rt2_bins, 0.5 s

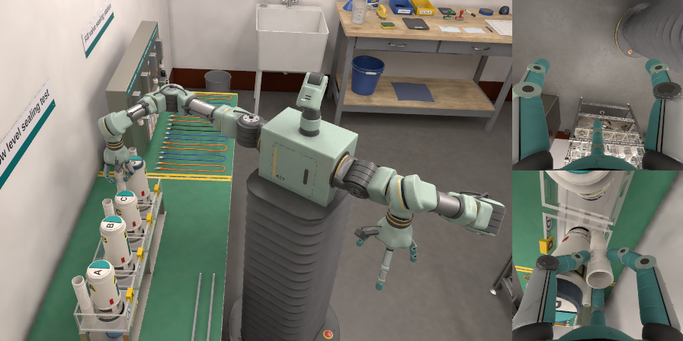R 330 -611 307, 1 -2 -100, 34 -94 2, 30, tips 0 -21 144, 21 12 146, -20 13 146. L 303 399 527, 0 0 -100, -26 -97 0, 142, tips 0 82 147, 71 -41 147, -71 -41 147. Base. Camera 1158 539 1447, -65 -42 -63, -57 82 5

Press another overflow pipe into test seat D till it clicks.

0 128 128 128 128 128 128 175 128 121 130 132 131 129 123 130 129 128 128 128 128 128 128 0 128 128 128 128 128 128 128 128 128 128 128 128
